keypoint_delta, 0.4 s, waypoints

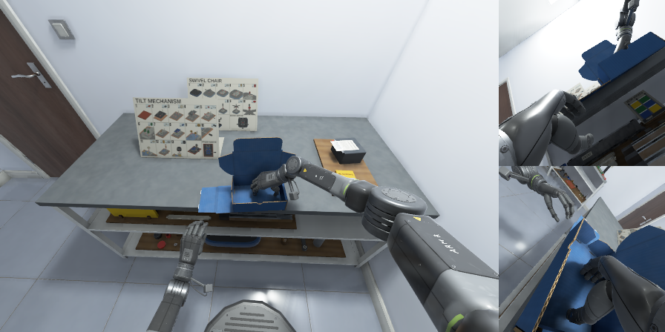R 68 663 483, 0 98 18, -100 -2 7, 69, tips 16 3 124, 21 89 125, 4 85 125, -13 86 122, -27 88 109. L -186 735 348, 18 42 89, -9 91 -41, 43, tips 15 -18 124, 21 -76 125, 4 -76 125, -12 -76 122, -27 -78 109. Base. Head 4 45. Camera 1440, 0 71 70, 100 0 0

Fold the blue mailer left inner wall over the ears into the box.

R502511498478500500520500497t500516500i501491500m500500500r500500500l499500500 L500495533499505496500497501t500500500i500500500m500501500l500500500 B500500500
